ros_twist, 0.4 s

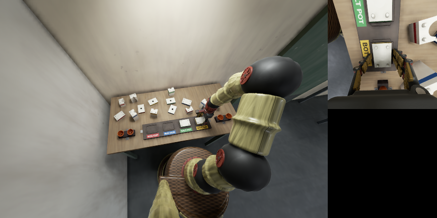R 431 -104 869, 0 0 -100, 98 21 0, 71. Camera 43 193 1721, 49 2 -87, 5 -100 0

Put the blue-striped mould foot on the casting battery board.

twist: {linear: {x: -0.003, y: 0.002, z: -0.002}, angular: {x: 0.00, y: 0.00, z: 0.00}}
gripper: {position: 0.071}
